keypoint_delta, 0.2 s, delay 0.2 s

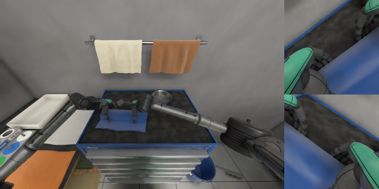R -52 452 383, -21 98 -2, -12 0 99, 84, tips 15 -3 124, 21 96 126, 4 96 125, -13 97 122, -27 94 108. L -183 451 390, 20 98 -5, -24 1 -97, 84, tips 15 3 124, 21 -96 125, 4 -96 125, -13 -97 122, -28 -97 106. Base. Head 0 36. Camera 580, 0 61 79, 100 0 0

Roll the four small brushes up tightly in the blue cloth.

R500500500499499510502499490t500506500i500496500m500495500r500495500l500493502 L500500500503499512497499488t500493500i500505500m500505500r500505500l500502501 B500500500 E499500
